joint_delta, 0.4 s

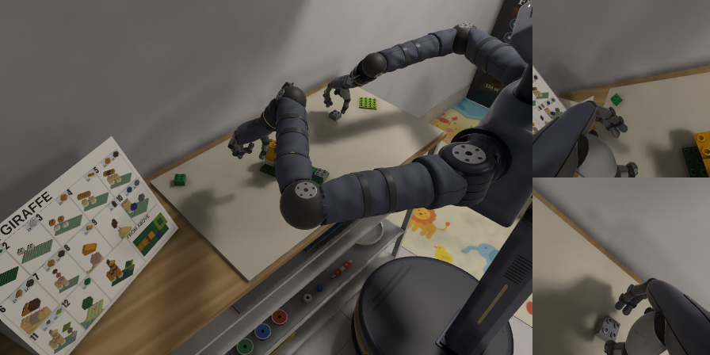R joints 86 33 -95 100 49 -71 76, 599 -100 57, 0 0 -100, 100 -1 0, 44, tips 15 17 125, 23 76 125, 6 76 125, -10 40 66, -21 39 60. L joints 86 61 -82 108 53 -89 80, 568 340 130, 0 0 -100, -82 -57 0, 44, tips 15 -17 124, 24 -76 126, 6 -76 125, -10 -41 66, -21 -39 59. Torso joints 569. Camera -72 937 889, 50 -51 -70, -71 -70 0

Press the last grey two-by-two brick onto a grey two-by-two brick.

R472496482489466522521494t500506499i500498500m500498499r500499500l501500500 L497500499501497503502501t500500500m500501500l500500500 T503
